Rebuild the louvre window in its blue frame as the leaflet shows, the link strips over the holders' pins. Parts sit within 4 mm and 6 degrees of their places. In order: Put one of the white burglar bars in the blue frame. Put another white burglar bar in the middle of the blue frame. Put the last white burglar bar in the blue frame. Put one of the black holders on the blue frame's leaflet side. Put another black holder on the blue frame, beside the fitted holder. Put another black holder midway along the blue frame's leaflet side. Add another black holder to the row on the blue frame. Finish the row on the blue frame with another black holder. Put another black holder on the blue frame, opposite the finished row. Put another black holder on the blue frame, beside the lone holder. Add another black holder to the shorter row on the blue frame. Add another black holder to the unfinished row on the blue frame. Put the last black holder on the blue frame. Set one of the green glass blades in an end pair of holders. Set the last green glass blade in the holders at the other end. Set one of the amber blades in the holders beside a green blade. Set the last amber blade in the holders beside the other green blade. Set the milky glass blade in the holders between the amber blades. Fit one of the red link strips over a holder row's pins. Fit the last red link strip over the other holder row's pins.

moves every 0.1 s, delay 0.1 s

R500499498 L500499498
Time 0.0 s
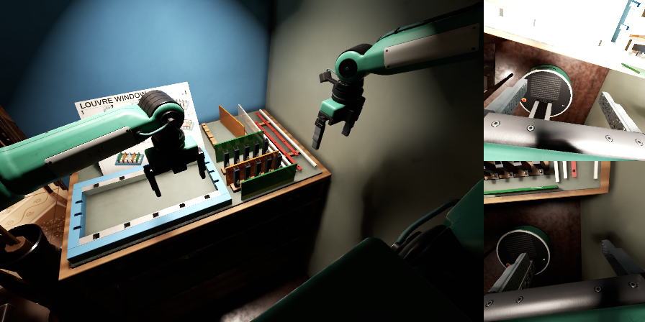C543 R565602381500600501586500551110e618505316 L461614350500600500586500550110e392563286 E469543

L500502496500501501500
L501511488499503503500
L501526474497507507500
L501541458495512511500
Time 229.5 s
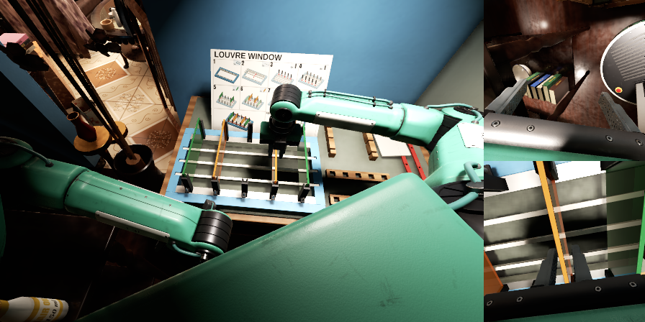C556 R528649358501600500600499490023e616592331 L460657282452587497582544464110e400579299 E476556

hold
R499490498
R499480498500500500540
R500474499500500500540
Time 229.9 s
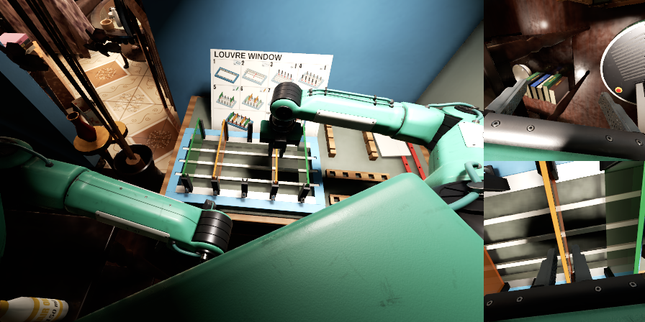C556 R528645358501600500600499490029e616591331 L460657282452587497582544464110e400579299 E476556

R502471500500500500540
R513474503500500500540e510483499
R526481507500499500536
R541488512
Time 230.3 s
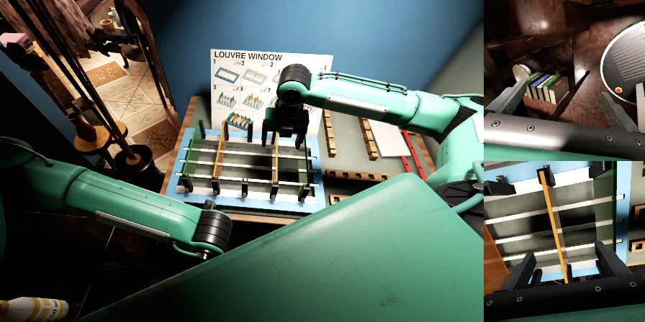C556 R536635361500600500600500491105e622584330 L460657282452588497582544464110e400579298 E476555

R551494516
R557498518500499500500
R558499519
R557500519
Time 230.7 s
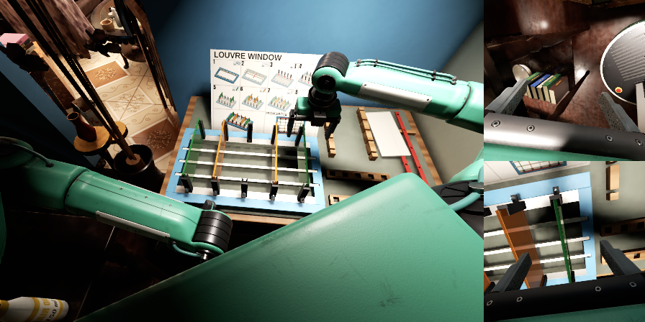C556 R558634368500600500600500492105e636571318 L460657282452587497582544464110e399579299 E476556

R557500519501499500500
R557500519
R558501518500499499500
R558501519
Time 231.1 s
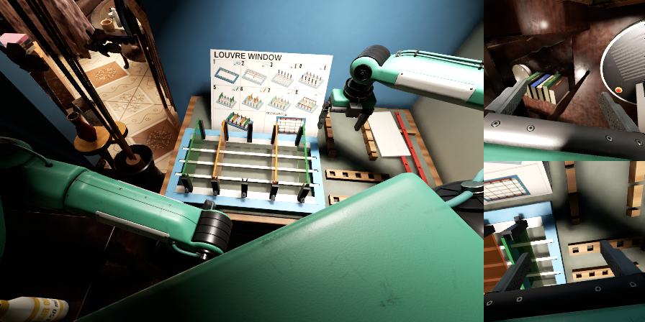C556 R584635377500600500600500494105e643560309 L459657282452587497582544464110e399579299 E476556

R558501519
R557500519501499500500
R558500518
R558500518
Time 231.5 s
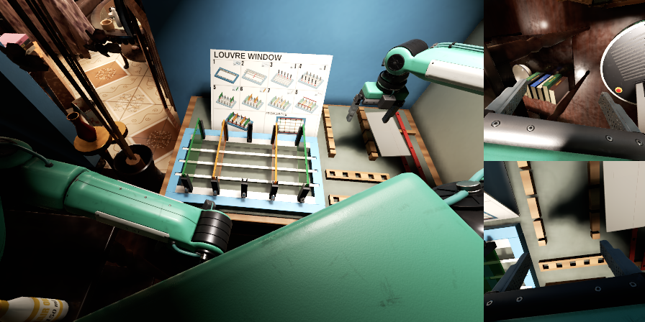C556 R610635386500600500600500495105e646554304 L459657282452587497582544464110e399579298 E476556

R557501519500499499500
R555507518
R552516517501499500500
R543529514
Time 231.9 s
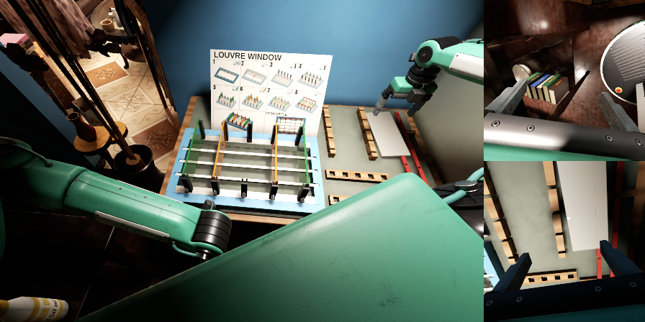C556 R634639395500600500600500496105e645556306 L459657282452587497582544464110e399579298 E476556

R530539509
R517541505
R507538502
R501529499e492515511
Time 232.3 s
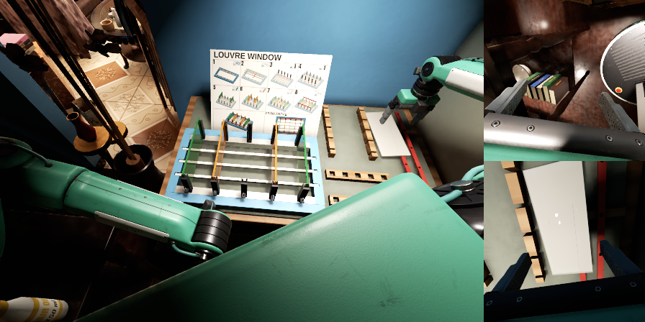C556 R644656398499600500600501497105e641566311 L459657282452587497582544464110e399579298 E476556

R499518498e494509509
R499507499e496506506
Re498506502
hold
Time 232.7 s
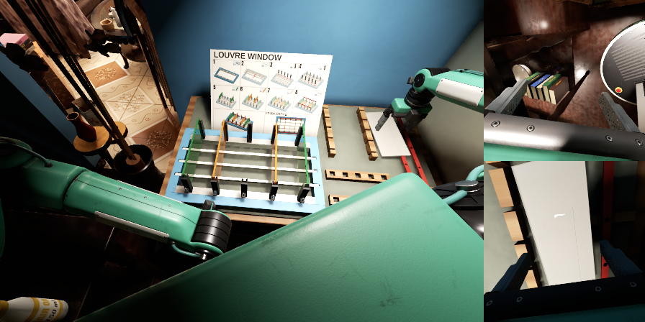C556 R644662398500600501600500497105e640568312 L459657282452587497582544464110e399579298 E476555

hold
R498504500
R498509500500499499500
R499510500
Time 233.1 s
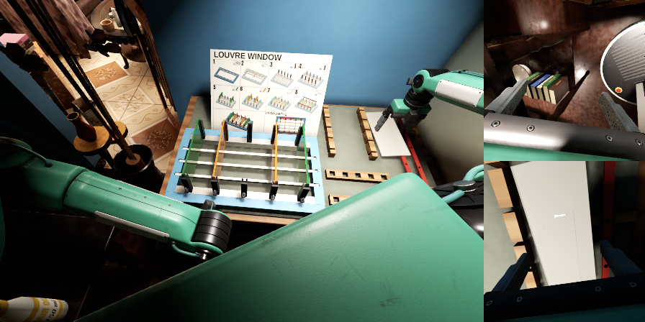C556 R644664398501600501600500497105e639570313 L459657282452587497582544464110e399579298 E476556

R499508500
R499504500
hold
hold
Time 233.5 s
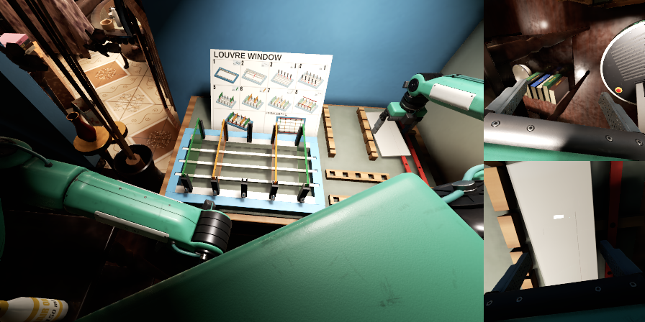C556 R644667399501600501600499497105e638572314 L459657282452587497582544464110e399579298 E476556

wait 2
R500499498
R500501498
R500503498
R499504498
R499504498
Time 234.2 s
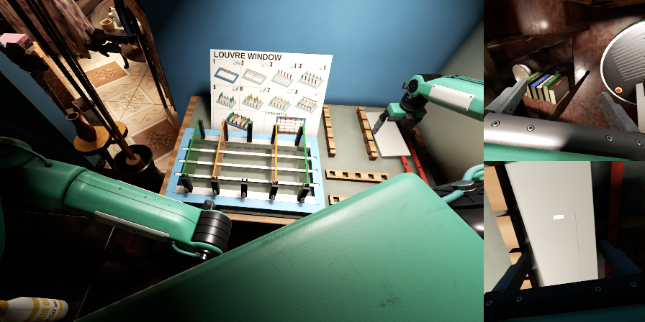C556 R644668399501600500600499498105e638572314 L459657282452587497582544464110e399579298 E476556

R500504499
R500504499
R500504499
R499504498
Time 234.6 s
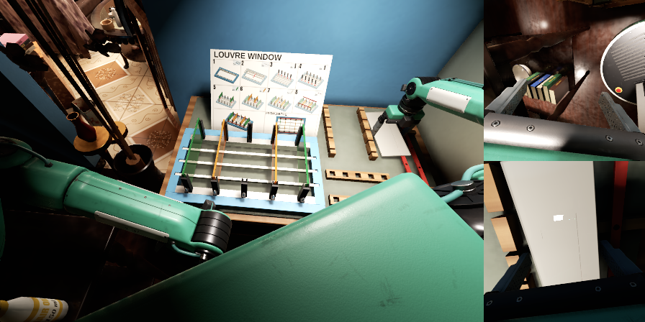C556 R644670399501600500600499498105e637574315 L459657282452587497582544464110e399579298 E476556

R499504498
hold
hold
hold
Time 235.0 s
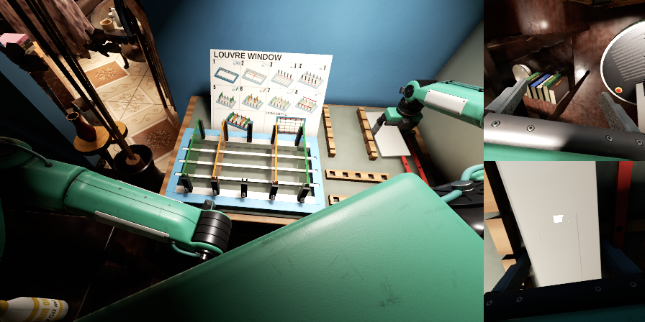C556 R644672398501600501600499498105e637575315 L459657282452587497582544464110e399579298 E476556

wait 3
R499498499
hold
hold
R500498499500500500460
R500498499500500500460
R499499499500500500460
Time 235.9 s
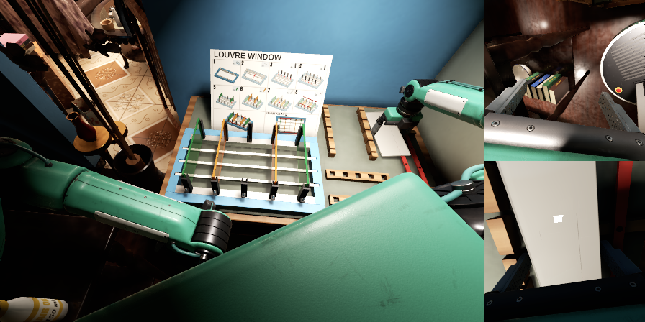C556 R644672399501600500600499498099e637575315 L459657282452587497582544464110e399579298 E476556

R499499499500500500490
R499499499500500500490
R499499499500500500490
hold
hold
R500499498
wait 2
R500491498
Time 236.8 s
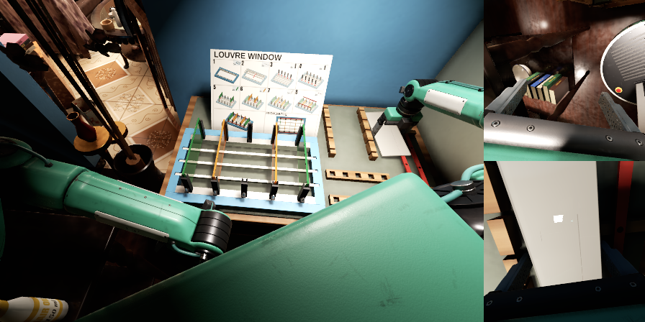C556 R644672398501600500600499498099e637575315 L459657282452587497582544464110e399579298 E476556

R500484499
R499477499
R496475498501501499500
R491479498500501497500
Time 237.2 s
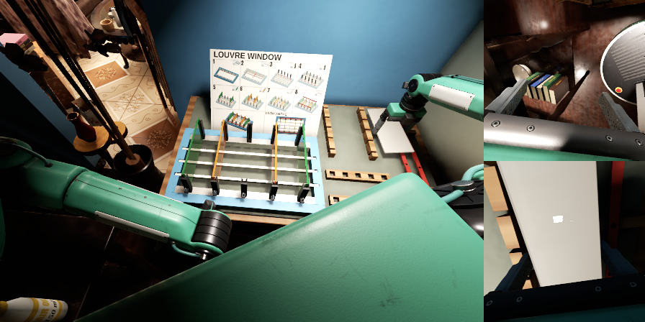C556 R643664398502600501600498497099e639570313 L459657282452587497582544464110e399579298 E476555

R484487499500501495500
R478494500500501492500
R474498499499502491500
R473501499499502491500
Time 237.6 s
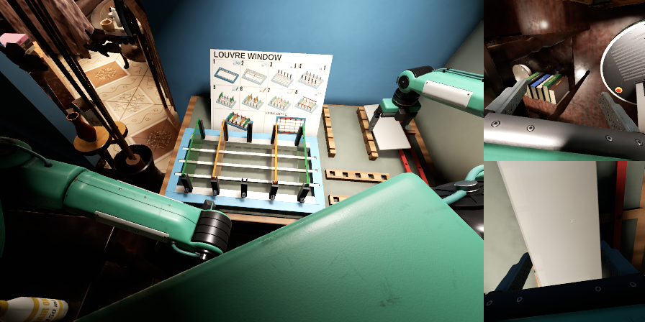C556 R633662399514599499599486494099e639570314 L459657282452587497582544464110e399579298 E476556

R475503499500502491500
R477505498500501492500
R479506498500501493500
R482505499500501495500
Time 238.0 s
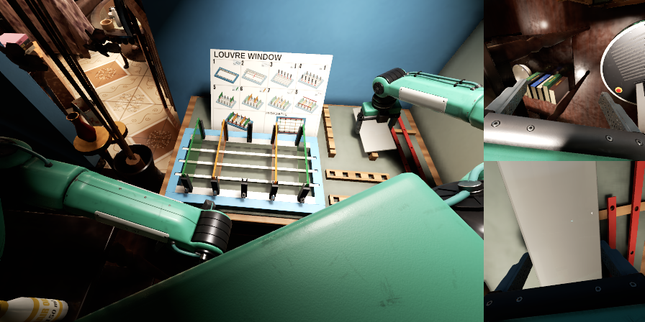C556 R624666399525597498596475492099e635574317 L459657282452587497582544464110e399579298 E476556

R488503499500501496500
R493500498
hold
hold
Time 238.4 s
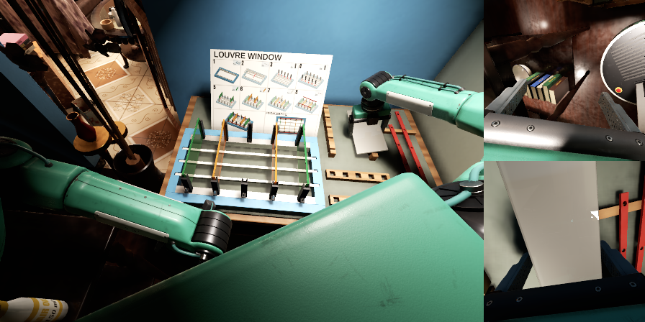C556 R621667399528596498596472491099e634576318 L459657282452587497582544464110e399579298 E476555

hold
R500502499
R500505499
R499505498
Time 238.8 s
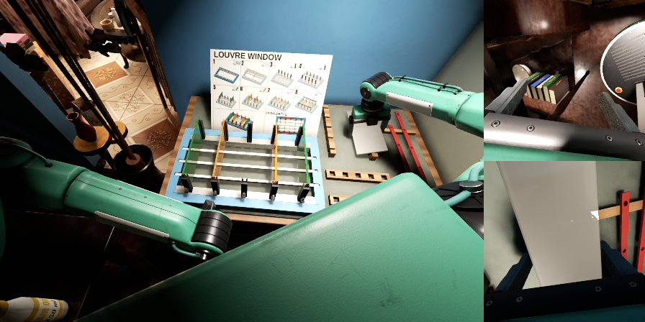C556 R622668399528596498596472492099e634577319 L459657282452587497582544464110e399579298 E476556

R499503498
hold
R499500499500500500511
hold
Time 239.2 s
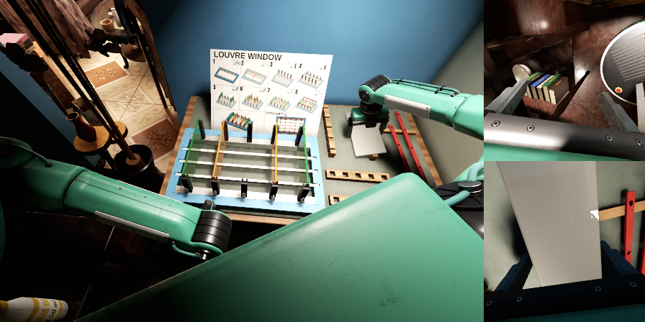C556 R622670399528596498596472492105e633578319 L459657282452587497582544464110e399579298 E476556

hold
hold
hold
R500498498
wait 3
